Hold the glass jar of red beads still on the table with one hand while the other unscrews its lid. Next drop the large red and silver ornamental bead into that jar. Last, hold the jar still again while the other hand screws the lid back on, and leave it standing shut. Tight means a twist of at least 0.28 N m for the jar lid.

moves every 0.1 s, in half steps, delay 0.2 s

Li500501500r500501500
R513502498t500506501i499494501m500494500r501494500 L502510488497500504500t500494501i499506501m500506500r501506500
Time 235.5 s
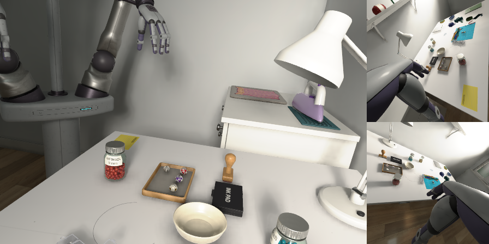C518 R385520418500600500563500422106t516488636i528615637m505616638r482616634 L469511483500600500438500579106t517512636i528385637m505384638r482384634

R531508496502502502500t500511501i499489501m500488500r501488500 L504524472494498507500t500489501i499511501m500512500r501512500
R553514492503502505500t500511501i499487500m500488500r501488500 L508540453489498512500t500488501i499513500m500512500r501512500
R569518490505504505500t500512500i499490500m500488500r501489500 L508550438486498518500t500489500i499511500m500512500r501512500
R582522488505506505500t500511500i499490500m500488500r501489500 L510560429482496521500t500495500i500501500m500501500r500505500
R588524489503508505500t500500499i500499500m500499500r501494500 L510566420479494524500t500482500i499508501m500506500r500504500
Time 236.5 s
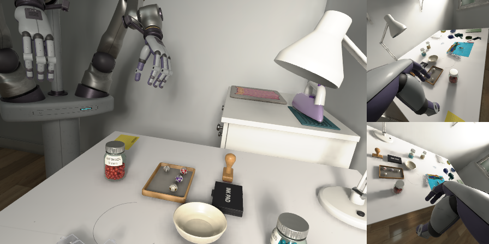C518 R419530413493600506553509416069t517509637i526595638m506595638r484594634 L472537451468590470432500574068t517488637i527405638m506403638r484401634

R586534489498522500500t500501500i500500499m500499500 L509572426465486534500t500503500
R586538491496524499500t500495500i500501500m500499500 L506572432464486536500
R586542491496526499500 L501572437462484535500
R580546490495530497500 L499564447462484535500
R580550490493536496500t500498500 L495562452462484535500
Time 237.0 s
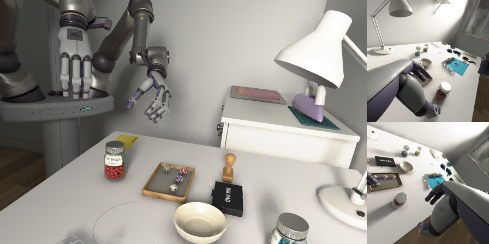C518 R443540410493600506534508406064t517512637i526592638m505593638r484593634 L472556430449562440424499565076t517495637i527403638m506403638r484401634

R569550491493536494500 L493554464465486532500
R555550493493534494500 L491548472468486528500
R538540495493530494500 L492536480473490523500
R525530499493522494500 L493526486478492516500
R515516499496512497500 L493514493486494509500
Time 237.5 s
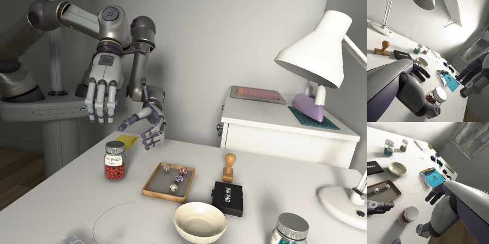C518 R460553408499600502503502400065t517511637i526592638m505593638r484593634 L470568420445525420417495556076t517495637i527403638m505403638r484402634

R504506499498504500500 L496506497
hold
hold
R500502498500502500500 L498502498
R502508498500504500500 L493510486
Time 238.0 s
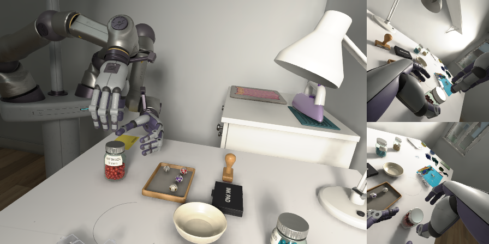C518 R462555408500600500497500400065t517511637i526592638m505593638r484593634 L470570418446517418416495554076t517495637i527403638m505403638r484402634

R505516497500508500500 L487520475
R505524497500510500500 L480526467
R505532497500512500500 L477530463
R503536496500514500500 L476532458
R502538500500514500500 L475530460t500496500i500503500m500503500r500503500
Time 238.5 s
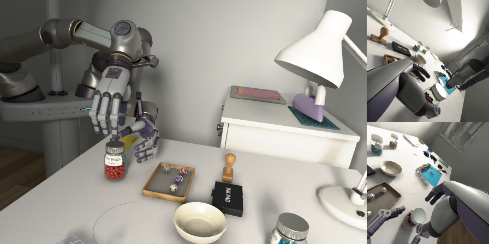C518 R463560407500600500489500401065t517511637i526592638m505593638r484593634 L465575412446517418416495554076t517495637i527403638m505403638r484402634

R500536502500510500500 L482524470t500495500m500501500r500504500
R500532500500506500500 L487514481500502500500t500487500i499508500m500504499r501507500
R500524498 L494508491t500496500i500504500m500504500r500503500
R502516500 Lt500493500i499508500m500509500r501507500
R500508500 Lt500491500i499511500m500512500r501511500
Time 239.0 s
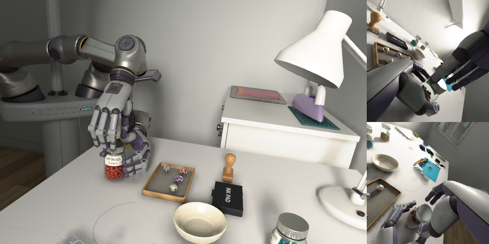C518 R463569407500600500481500402065t517511637i526592638m506593638r484593634 L461581405445517418417495555061t517486637i526409638m505407638r484407634

Lt500490500i499512500m500512500r501512500
L500500500501500496500t500503500i499511500m500512500r500500499
L500500500500500492500t501486498i500504499m500501499r500502499
Lt502470494i499509498m500502498r500503499
Lt503458489i499514496m500505497r500505500
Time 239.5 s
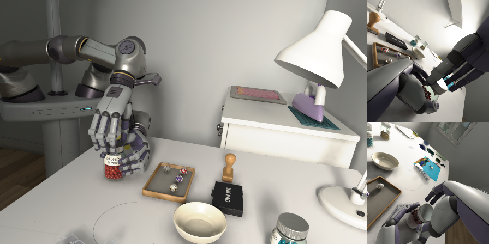C518 R463570407500600500481500402065t517511637i526592638m506593638r484593634 L461581405446519418417498555051t517487637i525420638m506418639r485414633

Lt502464490i499518495m500509497
Lt501464490i498523495m500514497r500506499
Rt500503500i500498500m500497500r500497500 Li498524494r501507499
Rt500505500i500496500m500495500r500495500
R502500502t500508500i499493500m500493500r501493500 Li498522495
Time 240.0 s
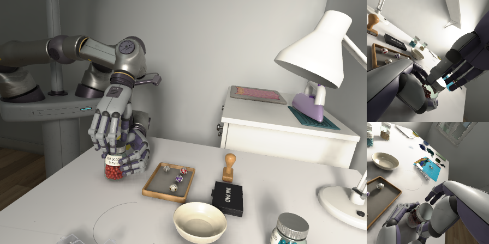C518 R463570407500600500481500402063t517512637i526592638m506591638r485592634 L461581405446519418416498555048t518480637i525417638m505416638r485414634

Rt500512500i499489500m500489500r501489500
Rt500511500i499488500m500488500r501488500
R502500498500492500500t500510500i500499500m500501500r501489500
R506500499502484500500t500503499i500496499m500498499r500496500
R504500499500476500500t501516496i499488497m500494498
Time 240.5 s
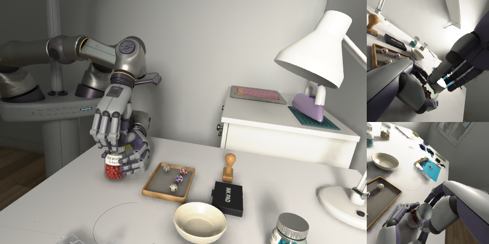C518 R463570407500600500485500401044t517523637i525584639m505584638r486576634 L461580405446519418416498555048t518480637i525417638m505416638r485414634

R502500498500470500500t502528491i498479495m500487496 Lt500464490m500513496
R500498500500468500500t503532489i498478494m500487496 L498502500
R502498500500468500500t501533489i498477494m500486496r500499500 L498502500500500498500
R502498500500466498500r500498500
R502498500500466498500t497532489 Lt498464489r501507499
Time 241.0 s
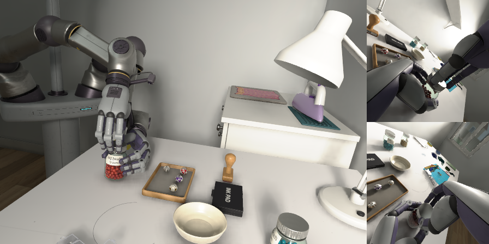C518 R463570407499600500512500401040t522525636i525582638m506581638r486576634 L462580405447519418416498554048t519481637i525417638m505416638r485414634

R502498500500466500500i498477494
R502498500500464500500t493531490m500488497
R502498500500458498500t492530491i498479495m500489497
R502498500500450498500t491528491i499480495m500490497
R502500498500438500500t492526492i499481496
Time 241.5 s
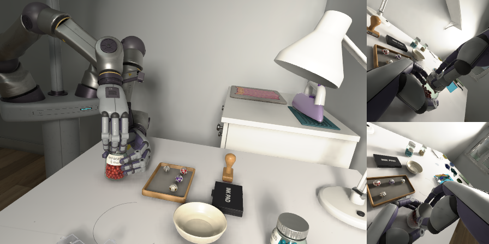C518 R463570407499600500545500411040t521525636i525581638m506581638r486575634 L462580405447519417415499553048t519481637i525417638m506416638r485414634

R500500498502432500500t496524493i499483496m500490497 Lt497464490
R500500498502436498500t502521495i499487497
R500500498500444498500t504521495m500490497
R500500500500448498500t505522495
R500500500500446498500t505524494
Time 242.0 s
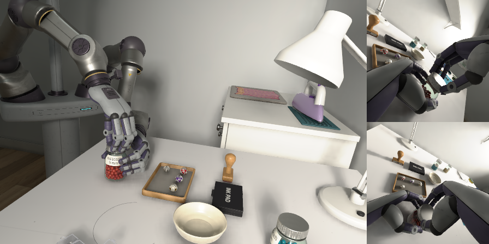C518 R463570407499600500585501448041t513523636i525579638m505582638r486575634 L461581404446520418416499554048t517481637i525417638m505416638r485414634

R502500500502444498500t504527493i499485497m500490497
R504498503502444498500t504530491i499484496m500489496
R505498503500450498500
R504498503500460498500t503530492m500489497
R504498503502478498500
